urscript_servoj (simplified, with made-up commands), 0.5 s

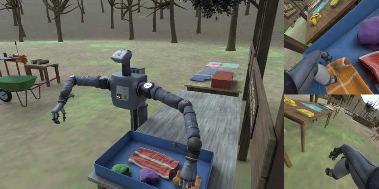R joints 92 79 -95 121 65 -48 56, 516 -284 962, 8 26 -96, 100 1 9, 34, tips 15 22 124, 24 71 125, 6 71 125, -10 40 66, -22 39 60. L joints 63 77 -79 53 111 -44 -31, 511 678 832, -6 0 -100, -100 -6 6, 46, tips 15 -16 124, 23 -77 126, 6 -77 125, -10 -40 65, -21 -39 59. Torso joints 652. Base. Camera 1266 896 1616, -80 -49 -34, -52 86 -2
right: servoj([1.5978, 1.3718, -1.6543, 2.1163, 1.1347, -0.8391, 0.9820])
right: rq_move(164)
right: set_thumb([0.015, 0.022, 0.124])
right: set_index([0.024, 0.071, 0.125])
right: set_middle([0.006, 0.071, 0.125])
right: set_ring([-0.010, 0.040, 0.066])
right: set_little([-0.022, 0.039, 0.060])
left: servoj([1.1050, 1.3395, -1.3749, 0.9182, 1.9456, -0.7766, -0.5436])
left: rq_move(133)
left: set_thumb([0.015, -0.016, 0.124])
left: set_index([0.023, -0.077, 0.126])
left: set_middle([0.006, -0.077, 0.125])
left: set_ring([-0.010, -0.040, 0.065])
left: set_little([-0.021, -0.039, 0.059])
set_torso([0.652])
set_base([0.000, 0.000, 0.0000])

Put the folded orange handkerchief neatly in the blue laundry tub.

right: rq_move(163)
right: set_thumb([0.015, 0.021, 0.125])
right: set_little([-0.021, 0.039, 0.060])
left: servoj([1.0514, 1.3571, -1.3456, 0.9366, 2.0376, -0.6909, -0.6094])
left: rq_move(135)
left: set_thumb([0.015, -0.017, 0.124])
left: set_index([0.023, -0.078, 0.125])
left: set_middle([0.006, -0.078, 0.125])
left: set_ring([-0.010, -0.040, 0.066])
set_base([0.000, 0.000, -0.0003])
